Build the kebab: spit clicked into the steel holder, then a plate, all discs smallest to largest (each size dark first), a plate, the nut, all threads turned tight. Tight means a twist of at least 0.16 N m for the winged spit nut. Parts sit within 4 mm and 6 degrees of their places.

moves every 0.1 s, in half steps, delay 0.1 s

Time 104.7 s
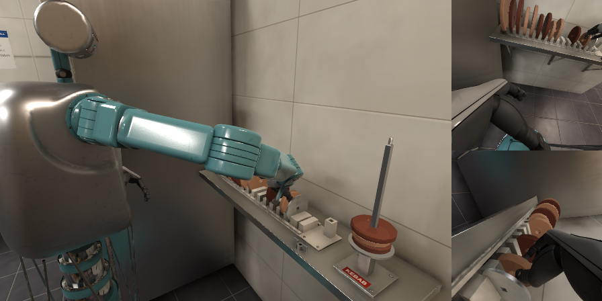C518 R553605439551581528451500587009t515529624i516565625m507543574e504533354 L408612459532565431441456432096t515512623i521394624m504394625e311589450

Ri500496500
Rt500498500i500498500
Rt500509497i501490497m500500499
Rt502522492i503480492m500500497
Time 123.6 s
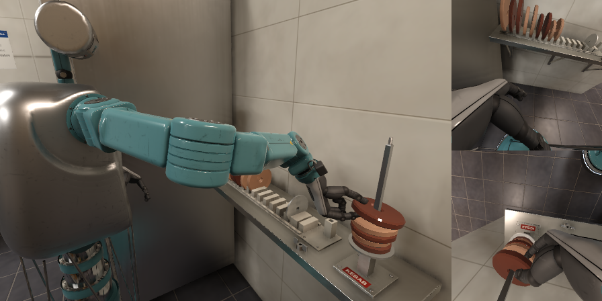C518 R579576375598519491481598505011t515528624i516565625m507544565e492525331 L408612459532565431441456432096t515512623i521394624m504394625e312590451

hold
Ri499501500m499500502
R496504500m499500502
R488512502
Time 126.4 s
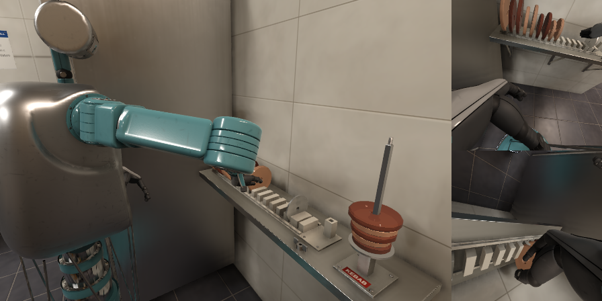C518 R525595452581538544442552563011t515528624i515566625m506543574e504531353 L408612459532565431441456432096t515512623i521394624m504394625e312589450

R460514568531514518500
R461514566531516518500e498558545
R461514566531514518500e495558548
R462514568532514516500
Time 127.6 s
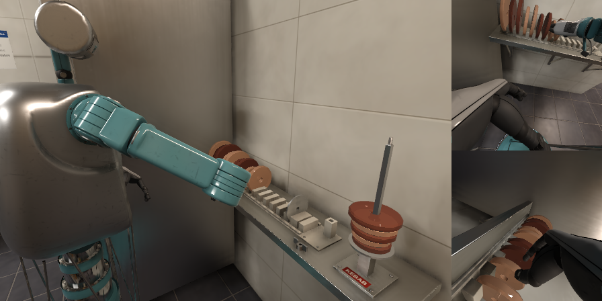C518 R510603484581539545451500587011t515528624i515566625m506543574e500558375 L408612459532565431441456432096t515512623i521394624m504394625e312590450

R528512516
R527512518
R519508512
R512504507
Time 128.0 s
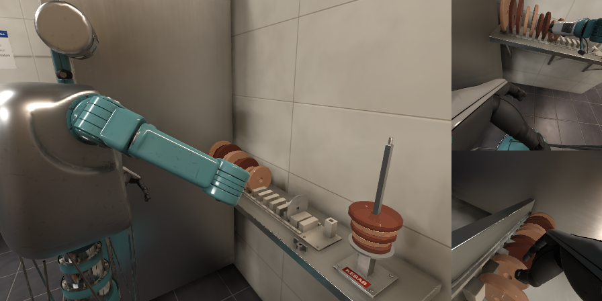C518 R515605486581539545451501587010t515528624i515564625m506543574e500559377 L408612459532565431441456432096t515512623i521394624m504394625e312590450

R508504506
R510504507
R508504508
R506502507i500503501
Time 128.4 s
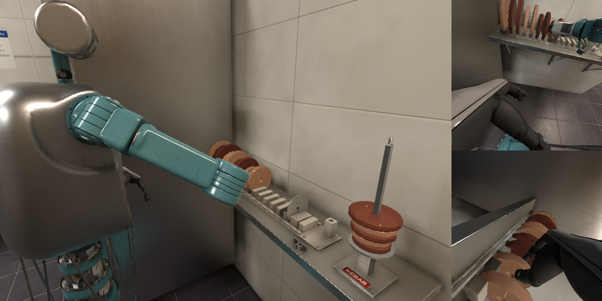C518 R517606487580539545451501587009t515528624i515563625m506543574e500559378 L408612459532565431441456432096t515512623i521394624m504394625e312590450

Ri500504501
Ri500505501
Ri499505501
R500502504500502500500i499506501m500501501
hold
Ri499506501
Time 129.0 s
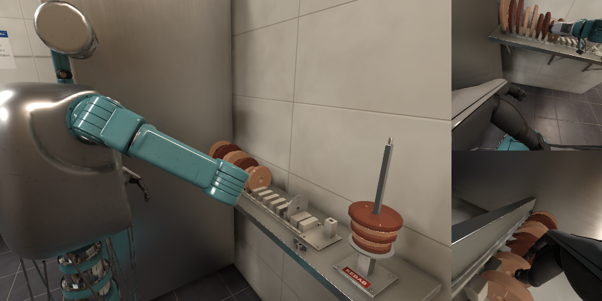C518 R517606487580539545451500587010t515528624i515563626m506543574e500559378 L408612459532565431441456432096t515512623i521394624m504394625e311590451

Rt500505500i500496500
Ri501495500
Rt500505500i501493500
Rt499501499i500498499
Rt501513496i502487495m500500499
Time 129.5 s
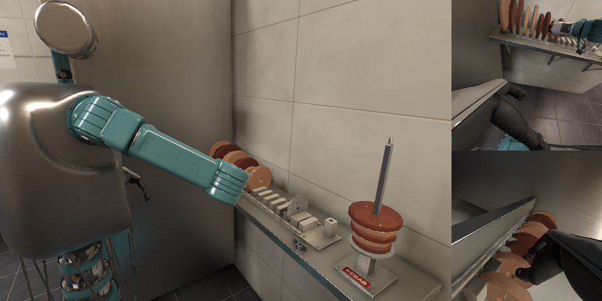C518 R517606488580538546451500587006t515531625i516561626m506544574e499560379 L408612459532565431441456432096t515512623i521394624m504394625e311590451

Rt502525491i504477490m500500497
Rt504533486i506470485
Rm500500497
Rm500500497
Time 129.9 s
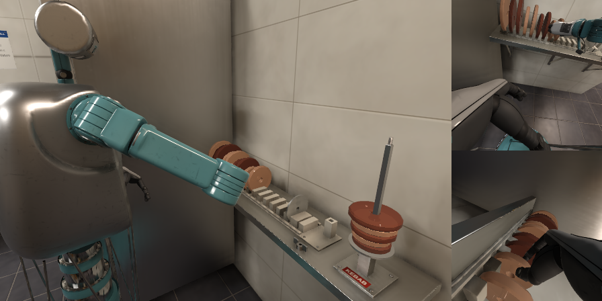C518 R517606488581539545451500587004t516532624i516559625m506544572e499560379 L408612459532565431441456432096t515512623i521394624m504394625e311590451

R502500501m500500497
Ri506470485m500500497
hold
R502486501m500500497
R502456501
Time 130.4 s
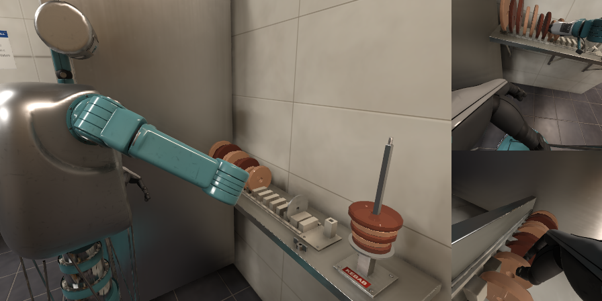C518 R517606488581539545451500587003t516533624i516559625m506544568e500560379 L408612459532565431441456432096t515512623i521394624m504394625e311590451

R500422500e524450495
R498398499m500500497e528436490
R498390499e525434491
R500388500e523432492
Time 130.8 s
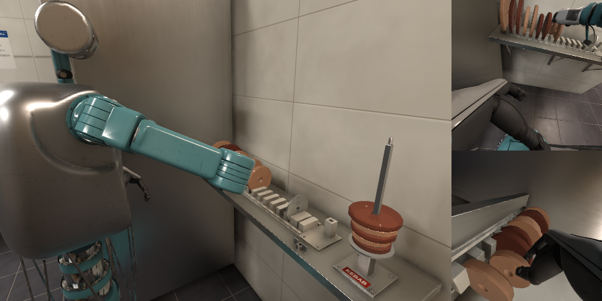C518 R517592488581539545451500587003t516533624i516559625m507544566e504551378 L408612459532565431441456432096t515512623i521394624m504394625e311590451

R507390488496500498500m500501498e520424489
R516398468487500494500e516420472
R527414446480502491500e509422458
R538432427472502490500
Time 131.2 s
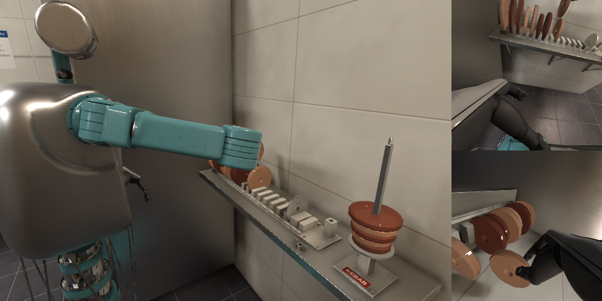C518 R519569485581539543451505587004t516533624i516559625m507545563e508535374 L408612459532565431441456432096t515512623i521394624m504394625e311590451

R545444417466502488500
R548448414464502487500
R548450414464504487500
R546450413462504486500
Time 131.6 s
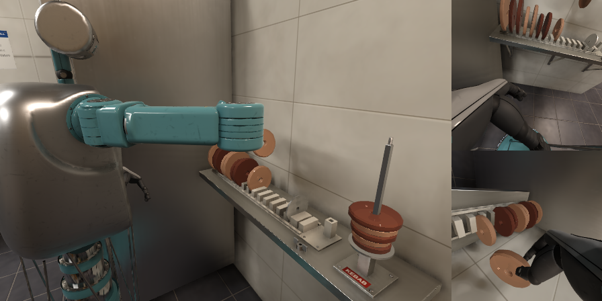C518 R528556468585541533454528584004t516533624i516559625m507545563e507521362 L408612459532565431441456432096t515512623i521394624m504394625e312590451

R549448412462502486500
R549448412464502487500
R549448412464504487500
R548450414465504485500
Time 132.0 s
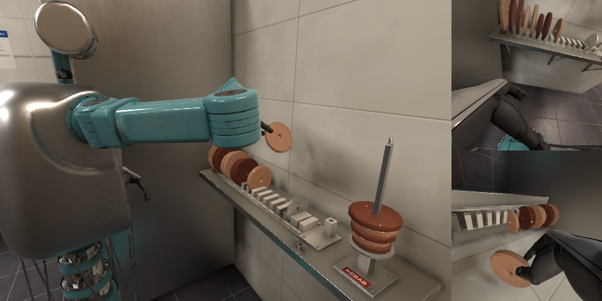C518 R537546449589540522458553574004t516533624i516559625m507545563e504516352 L408612459532565431441456432096t515512623i521394624m504394625e312590451

R551450413465504485500
R549448412462504486500
R549448412462504486500
R549450412463504484500
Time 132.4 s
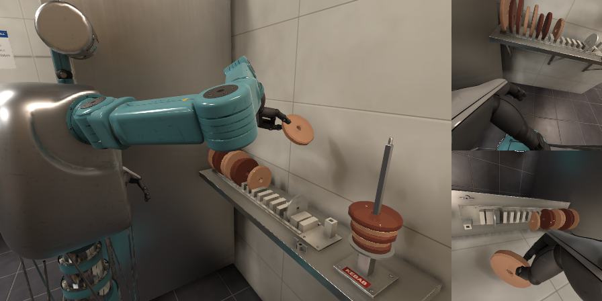C518 R547535430593535511466574558004t516533624i516559625m507545563e501515346 L408612459532565431441456432096t515512623i521394624m504394625e312590451

R550450410465504485500
R550448410465504485500e490492487
R550452410464506487500e492492488
R549456412465506485500e493496491
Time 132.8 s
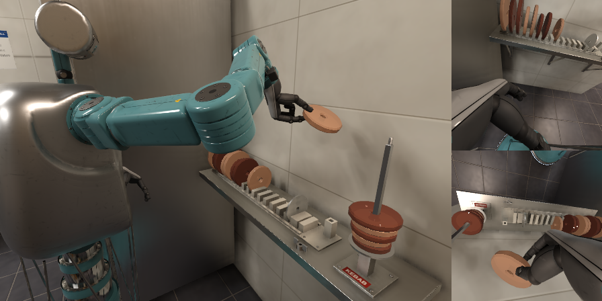C518 R557524411596527502474589537004t516533624i516559625m507545563e499514342 L408612459532565431441456432096t515512623i521394624m504394625e311590451

R549470412467504486500
R548486414471504487500
R546504419476504490500
R541518424480504491500
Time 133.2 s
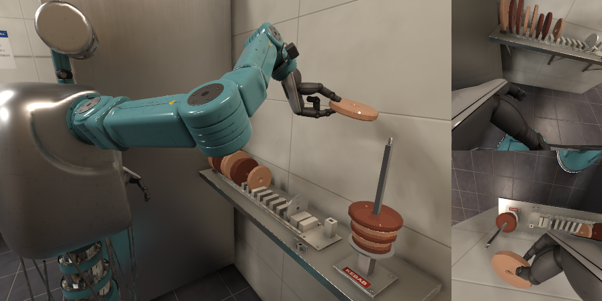C518 R567518393598518495483597516004t516533624i516559625m507545563e497515339 L408612459532565431441456432096t515512623i521394624m504394625e311590451

R537526429483502493500
R536530433485502494500
R527524448489500495500
R513512475495500496500
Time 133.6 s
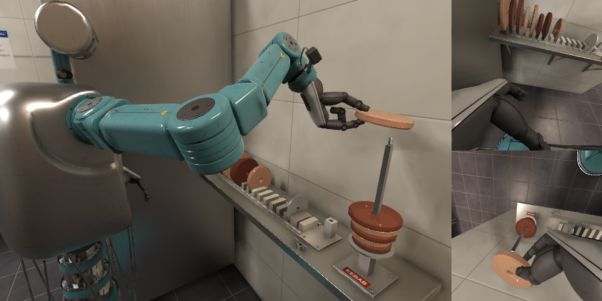C518 R575522377599513491488599503004t516533624i516559625m507545563e493520333 L408612459532565431441456432096t515512623i521394624m504394625e311590451

hold
hold
hold
R502518501
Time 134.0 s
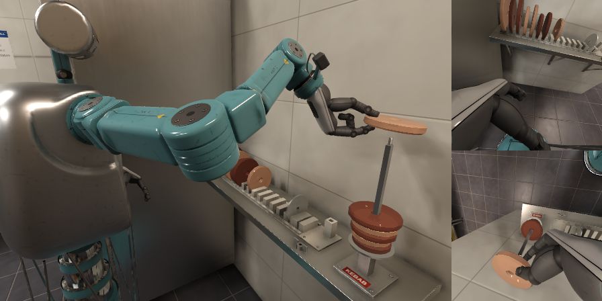C518 R577524374599511491489599501004t516533624i516559625m507545563e492521332 L408612459532565431441456432096t515512623i521394624m504394625e311590451

R503538503
R503548503497500501500
R502546501498500504500
R500552500499500506500
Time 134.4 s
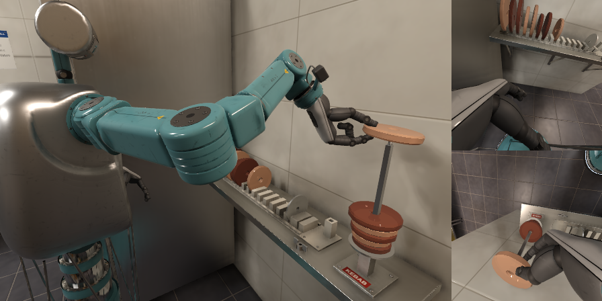C518 R578530375599511491489599501004t516533624i516559625m507545563e491522331 L408612459532565431441456432096t515512623i521394624m504394625e312590451

R500562500499500506500
R500576500498500504500
R500588500498498504500
R500594500
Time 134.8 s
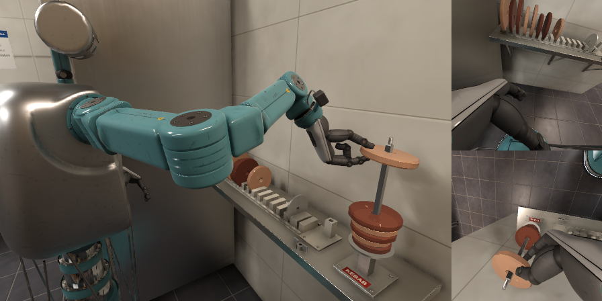C518 R578544375598515491485599500004t516533624i516559625m507545563e490523330 L408612459532565431441456432096t515512623i521394624m504394625e312590451

R500594500
R500588500
R500576500499500502500
R500556500
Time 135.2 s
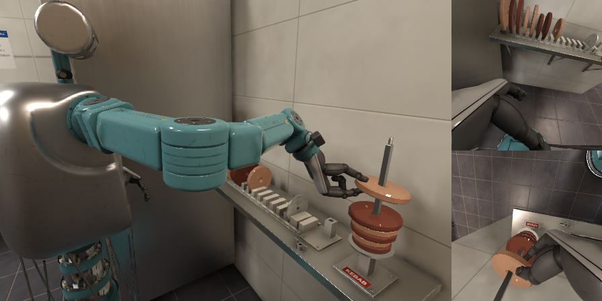C518 R578564375598516491484599499004t516533624i516559625m507545563e490524329 L408612459532565431441456432096t515512623i521394624m504394625e311590451

R500534500
R500516500
hold
hold
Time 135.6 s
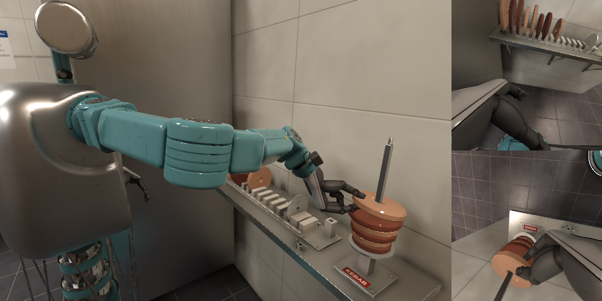C518 R578572374598517491483599499004t516533624i516559625m507545563e491524330 L408612459532565431441456432096t515512623i521394624m504394625e312590451

hold
Rt501517494i503484494
Rt500499500i500499500
Ri500501500
Rt500498500i499501500
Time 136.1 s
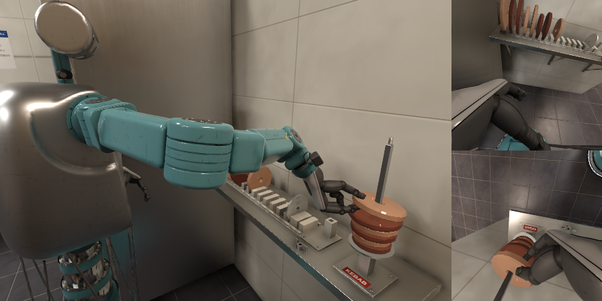C518 R578572374598517491483599499005t516532624i516560625m507545563e491524330 L408612459532565431441456432096t515512623i521394624m504394625e312590451

Rt500498500i500501500
Rt500498500i500502500
Rt500497500i500503499
Rt500498500
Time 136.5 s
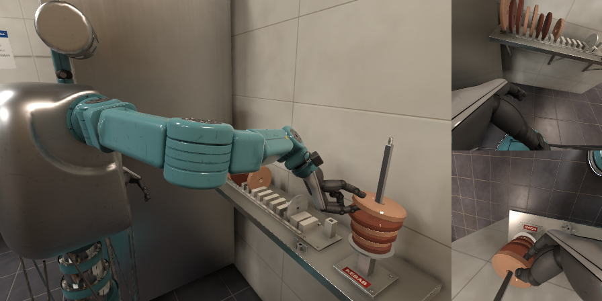C518 R578572375598517491483599499009t516530624i516562626m507545563e491524330 L408612459532565431441456432096t515512623i521394624m504394625e312590451

hold
hold
Ri499503501
R500500500
R495504502i499504501
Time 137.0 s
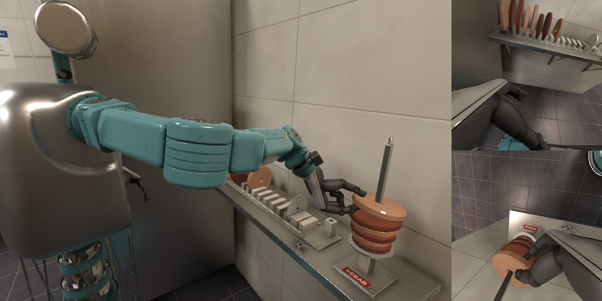C518 R578572375598517491483599499011t516528624i515563625m507545562e491524330 L408612459532565431441456432096t515512623i521394624m504394625e311590451

R488514502
R481516503
R478512501
R471506503
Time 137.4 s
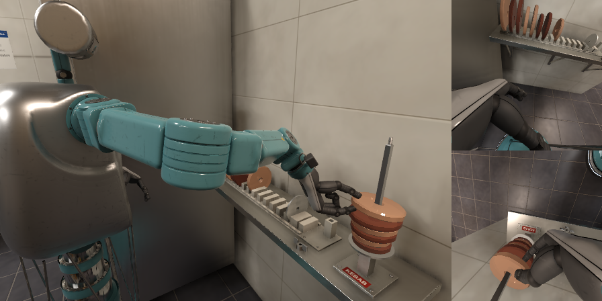C518 R575573375598517491483599499011t516528624i515563625m507545562e490525330 L408612459532565431441456432096t515512623i521394624m504394625e311590451

R459502504
R448502525506500502500m500500501
R443508556514500504500i501499500m500499505
R445514583519500506500i500498500m500499504
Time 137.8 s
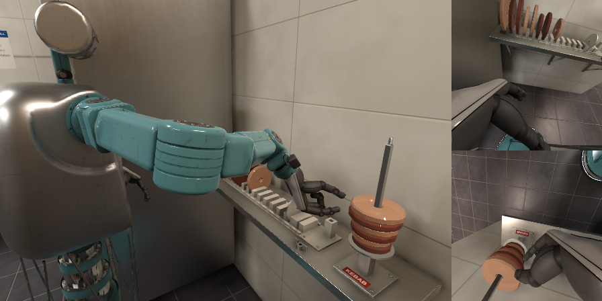C518 R566574379598518492482598502013t516528624i515567625m507545563e488525327 L408612459532565431441456432096t515512623i521394624m504394625e312590451

R449518593523500508500t499501500m500499507
R449518598525500508500i500499500m500500503
R447520597524498510500
R447520597524498510500m500500502
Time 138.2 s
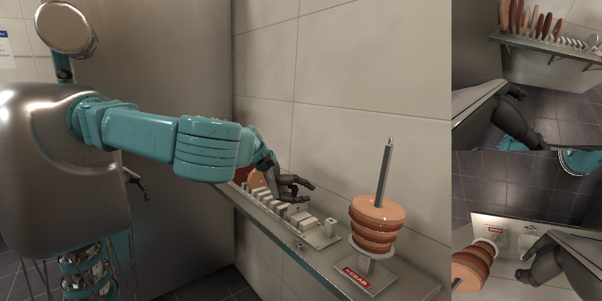C518 R554578399597524495477596518011t515529624i515565626m507544569e494524334 L408612459532565431441456432096t515512623i521394624m504394625e312590451

R448520595525500508500
R448520595525500508500e533496555
R447518597525498508500m499500502e531494559
R449518598527498509500m499500502
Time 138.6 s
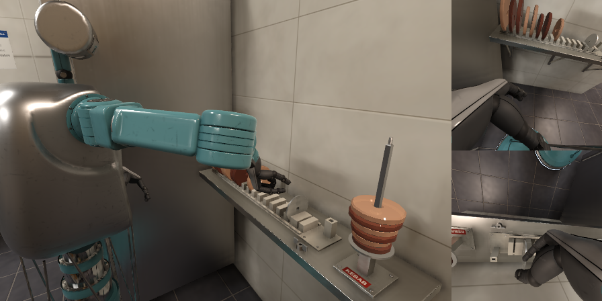C518 R543583419595531500471589535010t515529624i515565626m507544571e501524345 L408612459532565431441456432096t515512623i521394624m504394625e312590450

R448520595528498510500m500500502
R448520595530498511500m500500502
R446518594532498512500m500500502
R446518594535498511500
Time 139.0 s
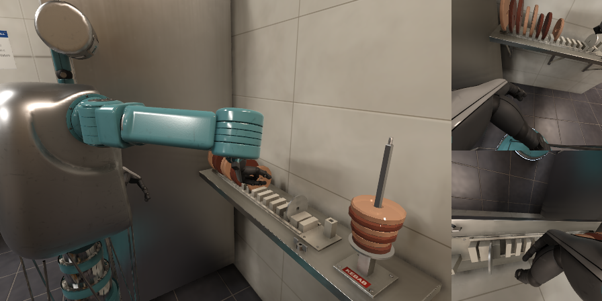C518 R532587440593536508465578552010t515529624i515565626m506544573e506526358 L408612459532565431441456432096t515512623i521394624m504394625e312590450

R447518593535498511500
R447520593536498513500e506526557
R449518589538498514500e502528555
R448518586538498512500
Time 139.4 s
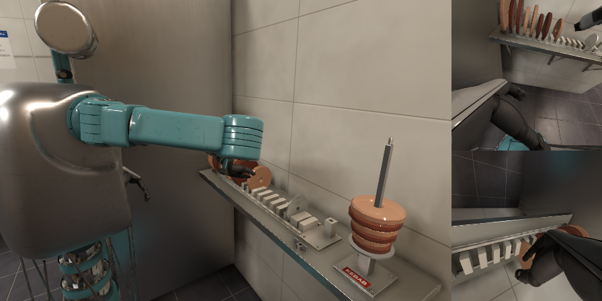C518 R520591461589541519459559570010t515529624i515565626m506543574e508531371 L408612459532565431441456432096t515512623i521394624m504394625e312590450

R451516583538498512500
R453516580538498512500
R453516578536498511500
R453516578536498511500
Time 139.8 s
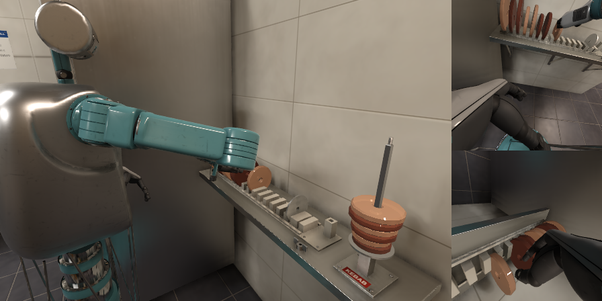C518 R510595479585542531454534582010t515529624i515565626m506543574e507540381 L408612459532565431441456432096t515512623i521394624m504394625e312590451

R453516578538498512500e475560544
R463518576536500511500e471558542
R478520571531500509500
R490518553522498505500
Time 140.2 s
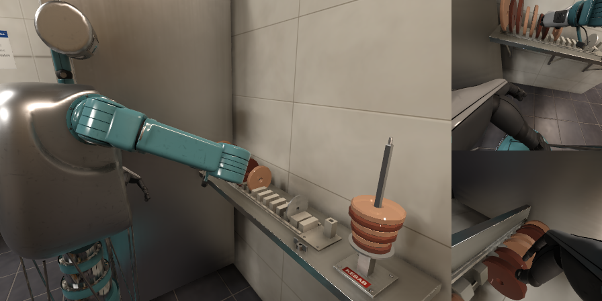C518 R501598496581541541452507587010t515529624i515565626m506543574e502553391 L408612459532565431441456432096t515512623i521394624m504394625e312590451

R496510524
hold
hold
R503500499500500500500
R506502502499500502500
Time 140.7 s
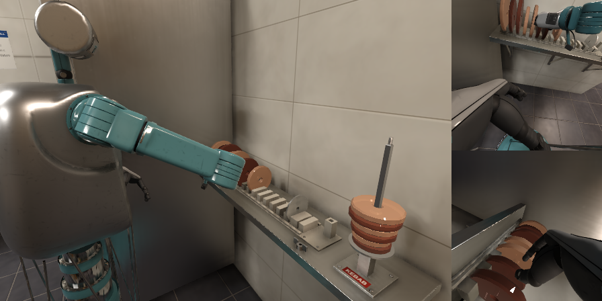C518 R500600501581539545451500587010t515529624i515565626m506543574e499558394 L408612459532565431441456432096t515512623i521394624m504394625e312590450

R519502511496500509500
R533500519491500516500
R530502517492500514500
R518504510
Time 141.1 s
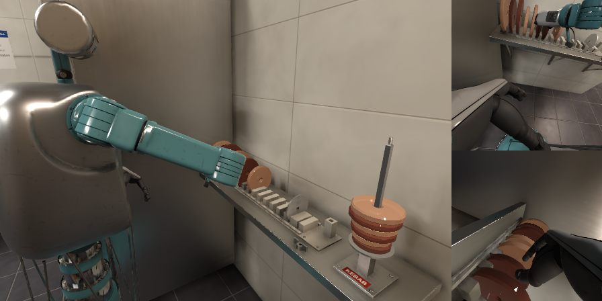C518 R503601503578545543451500587010t515529624i516565625m506543574e500556396 L408612459532565431441456432096t515512623i521394624m504394625e311590451

R511506505
R512506507
R512508507i499502500
R514510508
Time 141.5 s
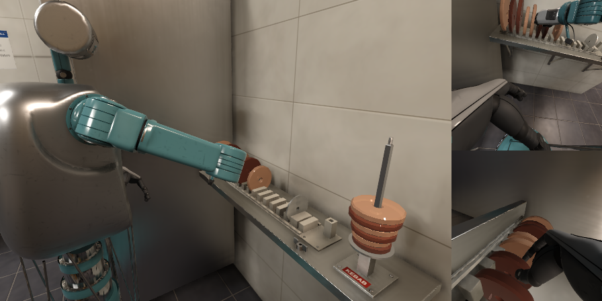C518 R506601504576548543451500587009t515529624i516563625m506543574e500554397 L408612459532565431441456432096t515512623i521394624m504394625e311590451

hold
Rt500499500
Ri500503500
Rt501498500m500502502
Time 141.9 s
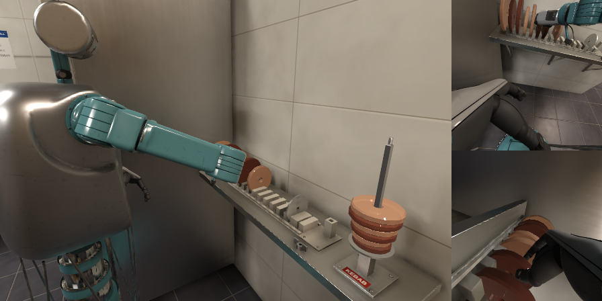C518 R507602504576548544450499587008t515530624i515564625m506543573e500555397 L408612459532565431441456432096t515512623i521394624m504394625e312590450

R504504506
Ri499504501
Rt501503501i500498501m500501501
hold
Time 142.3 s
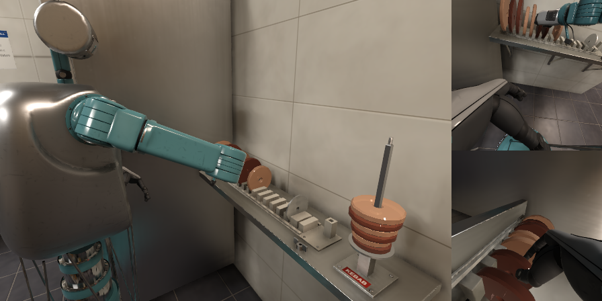C518 R507602504576548544450500587008t515530624i515564625m506543573e500555397 L408612459532565431441456432096t515512623i521394624m504394625e312590451

R503504508t501504500i501495500
Rt500505500i500497500
Rt500507498i501492498
Rt502518494i503481493m500501499
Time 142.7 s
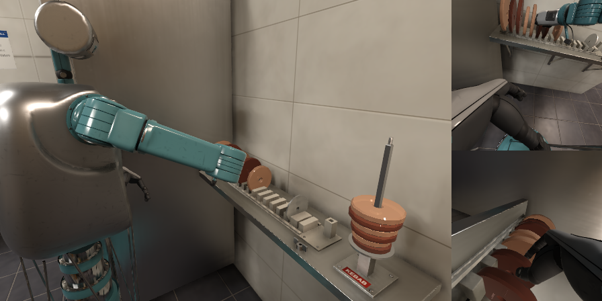C518 R508603505576548543451500587005t515532625i515563626m507542573e500555397 L408612459532565431441456432096t515512623i521394624m504394625e312590451

Rt504528488i506470486m500500497
Rt504531486i506468484m500500497
Rm500500497
Rm500500497
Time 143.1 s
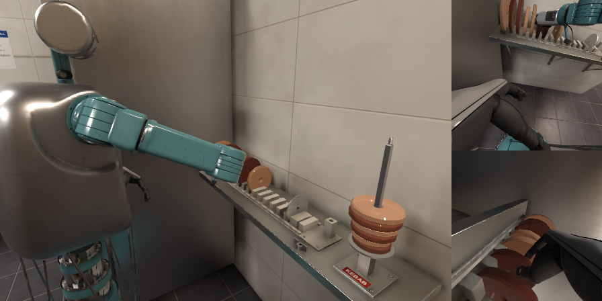C518 R508603505576548543451500587002t515534624i515561625m507543570e500555397 L408612459532565431441456432096t515512623i521394624m504394625e312590451

Rm500500497
Rm500500497
R499486502
R499458502m500500497
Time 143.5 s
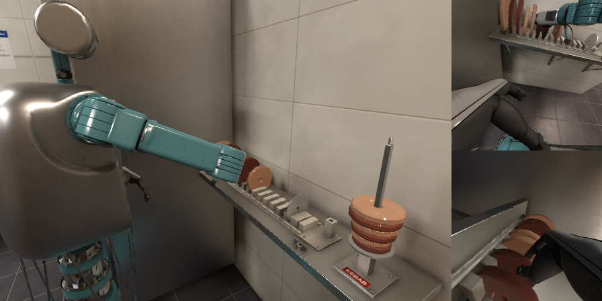C518 R508603505576548543451500587002t516534624i516561626m507543567e500555397 L408612459532565431441456432096t515512623i521394624m504394625e311590451

R499424502e522450501
R500400500e524436500
R500390500m500501499e522432499
R500388500e519432497
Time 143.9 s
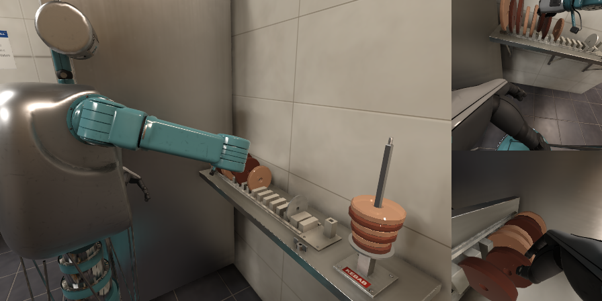C518 R508589505577548543451500587002t516535624i516561626m507543564e503546397 L408612459532565431441456432096t515512623i521394624m504394625e312590451

R502388494e516430494
R506390487497500497500m500502499e514426488
R517406466490500493500
R531428439481500489500
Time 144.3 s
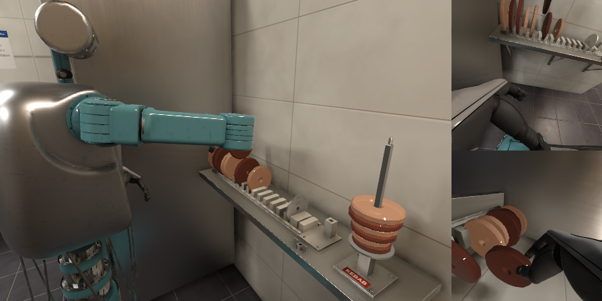C518 R508565504577548542451501587002t516535624i516561626m507544563e507531395 L408612459532565431441456432096t515512623i521394624m504394625e311589450

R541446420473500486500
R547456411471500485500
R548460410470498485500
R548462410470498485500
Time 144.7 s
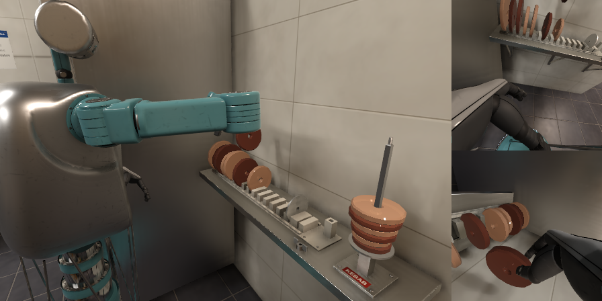C518 R516553489581547535452520585003t516535624i516561626m507545562e509518383 L408612459532565431441456432096t515512623i521394624m504394625e311589450

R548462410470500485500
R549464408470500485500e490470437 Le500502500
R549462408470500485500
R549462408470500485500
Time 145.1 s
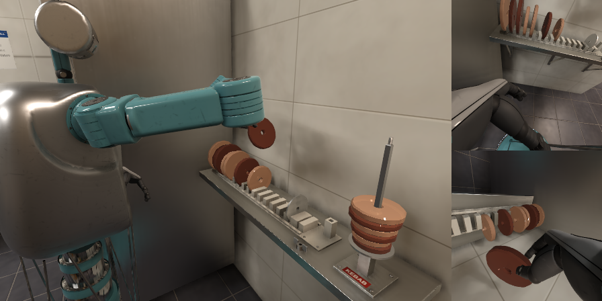C518 R526545469586545526454543577003t516535624i516561626m507545562e508511369 L408612459532565431441456432096t515512623i521394624m504394625e311590450

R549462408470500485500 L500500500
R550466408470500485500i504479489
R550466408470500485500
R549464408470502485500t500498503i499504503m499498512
